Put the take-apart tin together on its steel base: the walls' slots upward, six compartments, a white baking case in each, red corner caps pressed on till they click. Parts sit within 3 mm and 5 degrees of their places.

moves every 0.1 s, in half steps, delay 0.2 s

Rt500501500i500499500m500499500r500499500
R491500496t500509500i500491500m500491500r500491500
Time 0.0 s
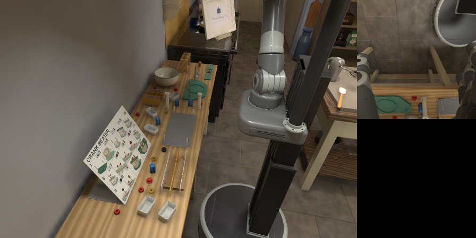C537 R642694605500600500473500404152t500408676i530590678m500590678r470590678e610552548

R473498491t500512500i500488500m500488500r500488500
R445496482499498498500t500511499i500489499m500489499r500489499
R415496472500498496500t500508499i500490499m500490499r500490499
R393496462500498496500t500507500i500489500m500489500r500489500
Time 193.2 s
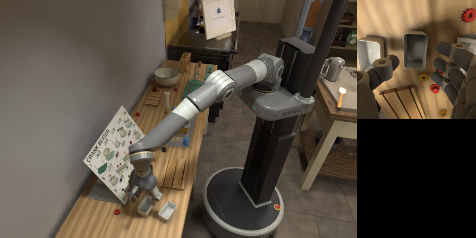C537 R469734413498600501410498544059t500458676i530540678m500540678r470540678e544619460

R500522500
R502534499
R503540501
R501536502
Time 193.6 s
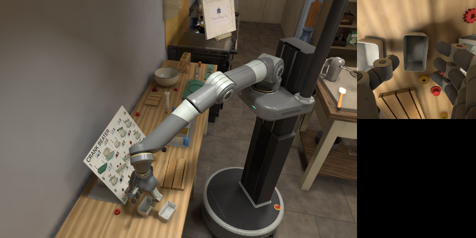C537 R469738413498600501411498545059t500458676i530540678m500540678r470540678e544623460

R498524501
R500512500
R500504500
hold
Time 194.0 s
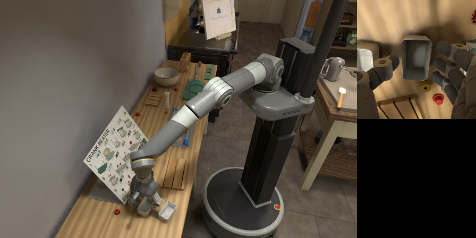C537 R469744413498600501411498545059t500458676i530540678m500540678r470540678e543628460

Rt500504500i500496500m500495500r500496500
Rt500505500i500495500m500494500r500490500
Ri500495500r500495500
Rt500505500i500495500m500494500r500495500
Rt500505500i500495500m500495500r500497500
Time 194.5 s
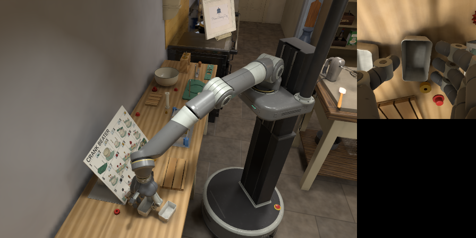C537 R469744413498600501411498545052t500461676i530537678m500536679r470535678e543628460

Rt500505500i500495500
Rt500502499i500499499m500498499r500499500
Rt500506498i500499499m500497498r500498499
Rt500509498i500497499m500496498r500497499
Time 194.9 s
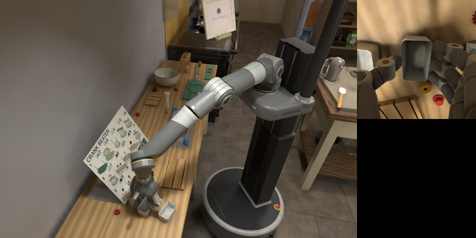C537 R469744413498600501411498545045t500464676i530533678m500533679r470533678e543628460

Rt500508498m500496499
Rt500508498i500496499m500495499r500496499
Rm500494499
hold
R500496500
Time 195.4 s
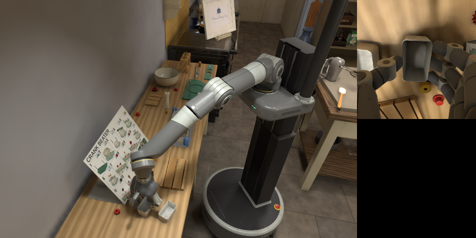C537 R469744413498600501411498545044t500465675i530533678m500532678r470532677e543628460

R500482500
R501462502
R501432506
R505414516
R515426544500496500500
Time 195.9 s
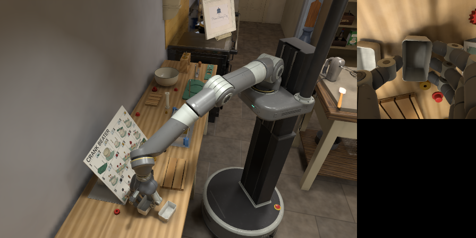C537 R469738413498600501411498545043t500465675i530533677m500532678r470532677e544620460

R527454575500494500500
R535480600502494499500
R542494615502492499500
R545500620502492499500
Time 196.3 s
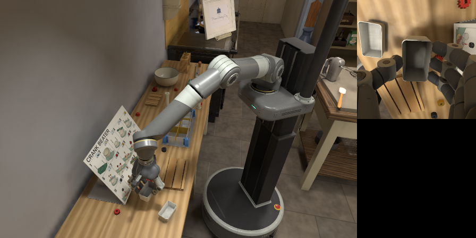C537 R473725425497600500409497542043t500465675i530533677m500532678r470532677e548597465

R545500620502492499500
R545500623501492497500
R542500622501492497500
R542500622502492499500
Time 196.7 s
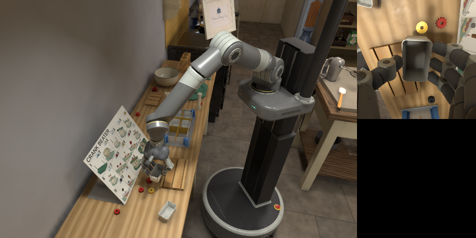C537 R483725452496600501407497536043t500465675i530533677m500532678r470532677e548581476

R543500621502492499500
R543500621502492499500
R542500622501492497500
R542500622501492497500
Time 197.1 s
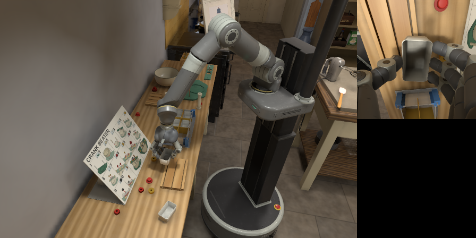C537 R492724475497600500405497531043t500465675i530533677m500532678r470532677e548573487

R542500622502492499500
R543500621500492500500
R542500619500494500500
R539502614501494497500
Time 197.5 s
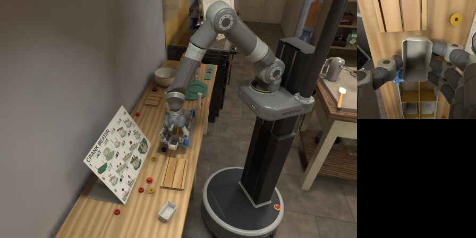C537 R502725506497600501403497524043t500465675i530533677m500532678r470532677e546565510

R535506603501494497500
R524512570502496499500
R513516537
R506512513
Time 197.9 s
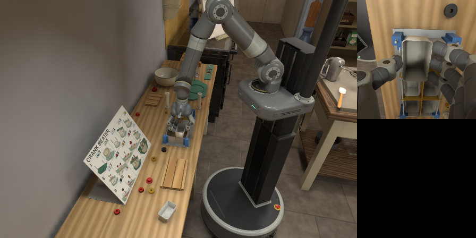C537 R511725530497600500402497519043t500465675i530533677m500532678r470532677e545563526

R500506504
R501502502500498500500
hold
hold
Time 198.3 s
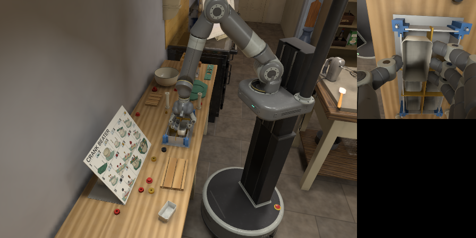C537 R512728533498600501402497518043t500465675i530533677m500532678r470532677e544565528

hold
R501514497
R501530497503500501500
R501538497
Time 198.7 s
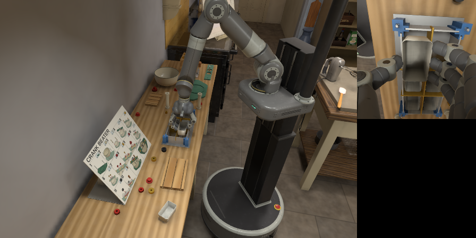C537 R512728533497600501402497518043t500465675i530533677m500532678r470532677e543566528

R499534498t500506499i500497500m500496500
R500520500t500502500i500499500m500499500r500499500
Rt500499500i500501500m500501500r500501500
Rt500498500i500502500m500502500r500502500
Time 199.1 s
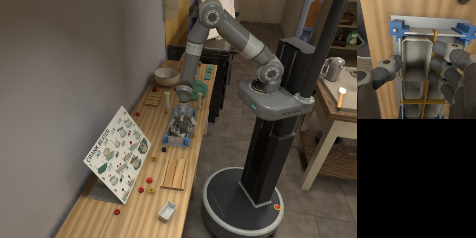C537 R512736532497600502402497518044t500465675i530533678m500532678r470532677e539571527

Rt500497500i500503500m500503500r500503500
Rr500503500
hold
Ri500501500m500502500r500502500
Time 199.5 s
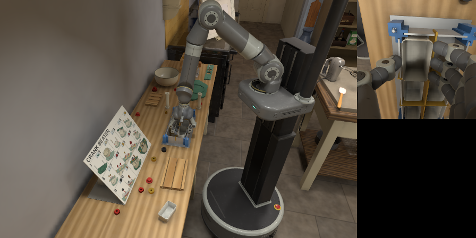C537 R512736532497600502402497518049t500462676i530535678m500535678r470535678e539571527

Rt500499500i500501500m500502500
hold
Rt500499500i500501500
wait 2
R500486500t500496500i500504500m500503500r500504500
R500472500
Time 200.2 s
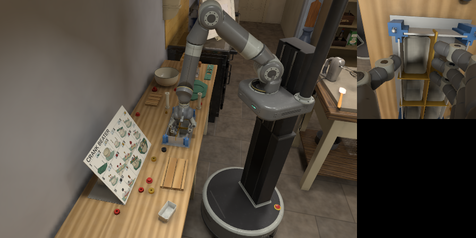C537 R512736532497600502402497518053t500461676i530537678m500537678r470537678e539571527

R501468502m500503500
R501472502
R500482500
hold
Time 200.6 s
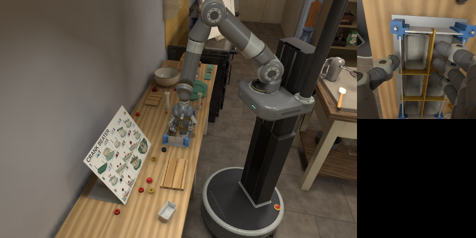C537 R512730532497600502402497518058t500458676i530540678m500540678r470540678e543566526

hold
hold
hold
R498500485
R494502464500502500500
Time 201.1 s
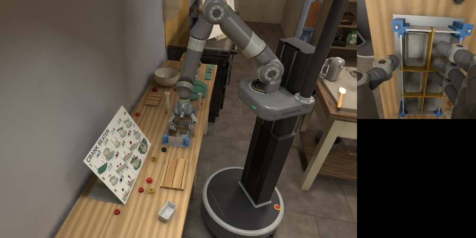C537 R512729532497600502402497518059t500457676i530540678m500540678r470540678e544565526

R490504434500506500500
R487504405500508500500
R485504387500510500500
R483504379500510500500
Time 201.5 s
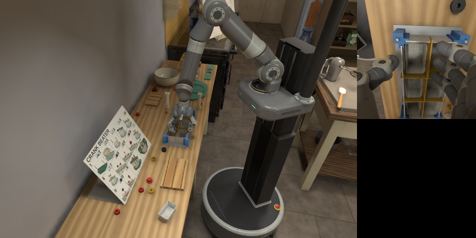C537 R510729522497600502402497521059t500457676i530540678m500540678r470540678e543567515

R483504379500510500500
R483506377498510501500
R483506377498510501500
R482504378500510500500
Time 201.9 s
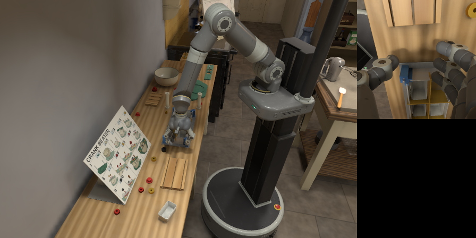C537 R506730495498600502404497528059t500457676i530540678m500540678r470540678e546570494

R482504378500510500500
R483506377498510501500
R484506378498510501500
R483504379498510501500
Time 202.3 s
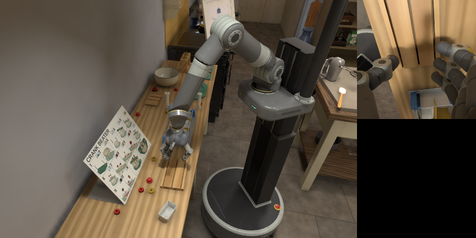C537 R502731468498600502407498536059t500457676i530540678m500540678r470540678e552577476

R482504378498510501500
R483504379499510503500
R483506379499510503500
R483506379498510501500
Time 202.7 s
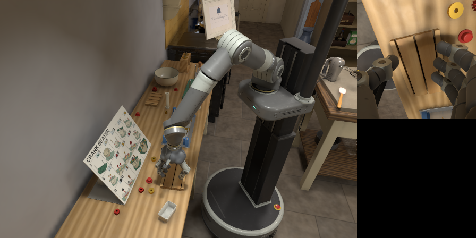C537 R498732440498600502410498544059t500457676i530540678m500540678r470540678e557587461

R482504387498510501500
R483504400498508501500
R490504426498506501500
R492502456498504501500
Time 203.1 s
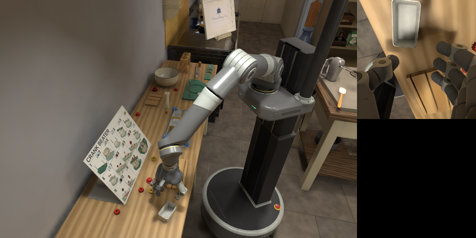C537 R495734415498600502414497551059t500457676i530540678m500540678r470540678e560601451

R496500482
hold
hold
hold
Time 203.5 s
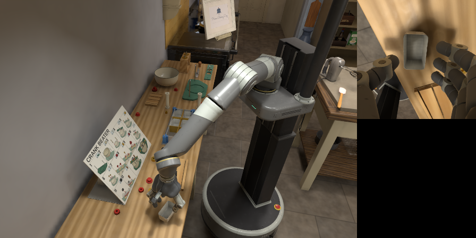C537 R493734406498600502415497553059t500457676i530540678m500540678r470540678e561606450

hold
R500508500
R500520500
R500534500
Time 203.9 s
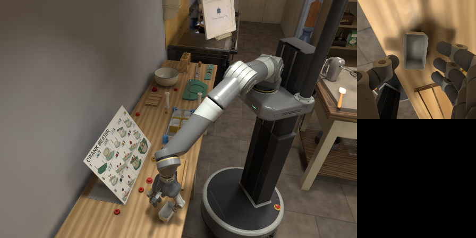C537 R494735406498600501415497553059t500457676i530540678m500540678r470540678e560606450

R501540502
R503534501
R502524499
R500512500
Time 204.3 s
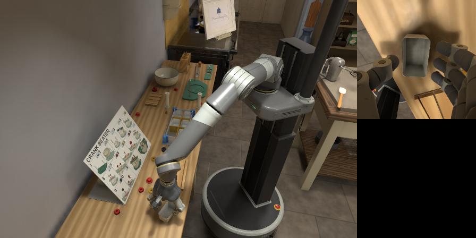C537 R494743406498600502415497553059t500457676i530540678m500540678r470540678e559612449

hold
hold
R500498500t500504500i500496500m500496500r500496500
Rt500510500i500490500m500495500r500490500
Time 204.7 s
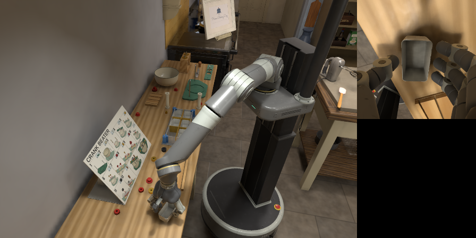C537 R494744406498600501415497553059t500457676i530540678m500540678r470540678e559613449

Rt500505500i500495500m500495500
Rt500505500i500495500m500495500r500496500
Rt500499500i500497500m500495500r500501500
Rt500501500i500499500m500499500r500500501
Rt500505499i500499500m500499500r500498500
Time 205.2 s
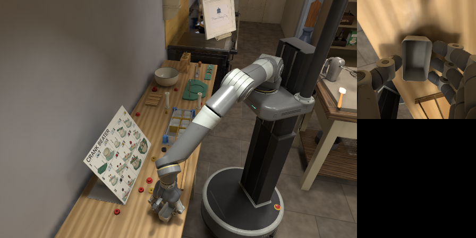C537 R494744406498600501415497553048t500463676i530534678m500534678r470533678e559613449

Rt500509498i500498499m500498499r500495499
Rt500509498i500497499m500497499
Rt500509498i500495499m500496499r500495499
Rr500495499
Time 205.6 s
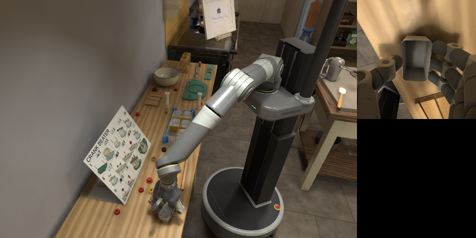C537 R494744406497600501415497553045t500465675i530533678m500533678r470533678e559613449

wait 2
R500482500
R500460500
R500430504
R502414518
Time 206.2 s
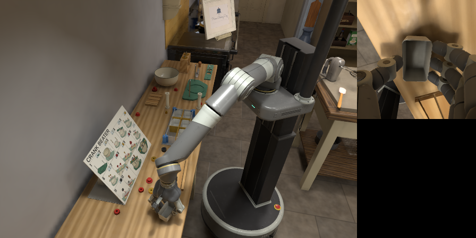C537 R494740406497600501415497553044t500465675i530533678m500533678r470532678e560609449

R501428551502496499500
R501456586502492499500
R501480612500492500500
R502492626500490500500
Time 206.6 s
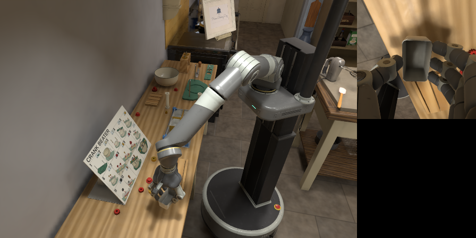C537 R494725417497600501413497550044t500465675i530533678m500533678r470532678e561593455

R504500629502488499500
R504500629501488497500
R504500629501490497500
R502500630502490499500
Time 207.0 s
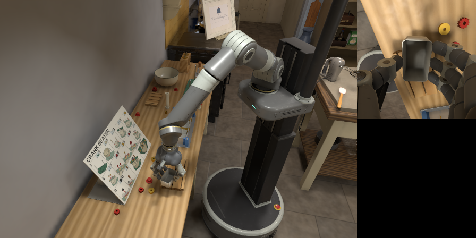C537 R495724445497600501410497542044t500465675i530533678m500533678r470532678e557580468

R502500630502490499500
R502500630502490499500
R501500633500490500500
R503500632500490500500
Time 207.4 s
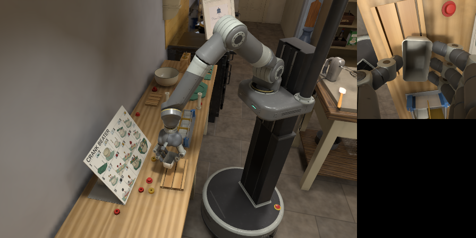C537 R495724474497600501406497535044t500465675i530533678m500533678r470532678e550573483

R503498632502490499500
R504498629502490499500
R502500630502490499500
R501500628502490499500
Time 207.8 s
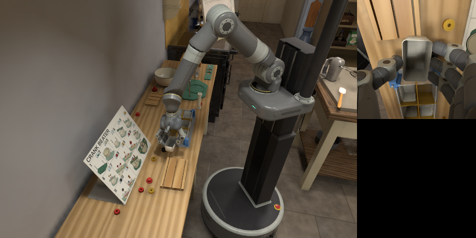C537 R496724503497600501404497527044t500465675i530533678m500533678r470532678e545568503

R501502624500490500500
R504506610500490500500
R503512578
R502518541502498499500
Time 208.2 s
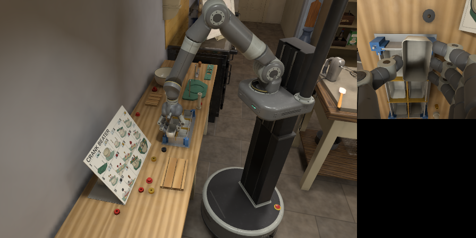C537 R497725530497600500402497519044t500465675i530533678m500533678r470532678e542567522

R499514514502498499500
R499504503
hold
hold
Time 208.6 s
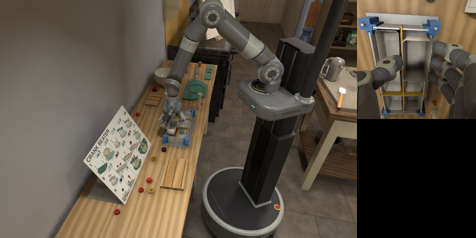C537 R497728535498600501402498518044t500465675i530533678m500533678r470532678e540569526

R502516499499500503500
R503532498500498504500
R502538499
R499534498t500506499i500496499m500497499r500496499
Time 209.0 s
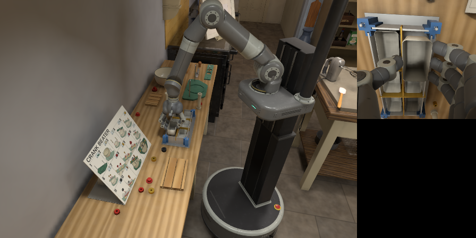C537 R497731535496600501402496517044t500465675i530533678m500533678r470532678e538571527

R500522500t500502500i500499500m500499500r500499500
R500506500t500499500i500501500m500501500r500501500
Rt500498500i500502500m500503500r500502500
Rt500497500i500504500m500504500r500504500
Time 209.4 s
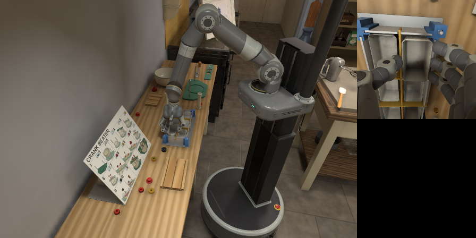C537 R497736535496600501402496517045t500464676i530533678m500533678r470533678e536575527

Ri500503500r500503500
R500500500
hold
Rt500499500r500501500
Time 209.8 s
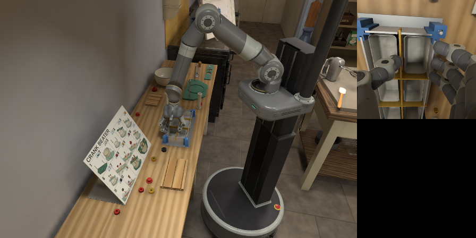C537 R497736535496600501402495517052t500462676i530537678m500537678r470536678e536575527

hold
Rt500499500i500501500
Rt500499500
hold
R500498500t500496500i500503500m500504500r500504500
R500486500
R501474502m500503500r500503500
R501468502
R500470500
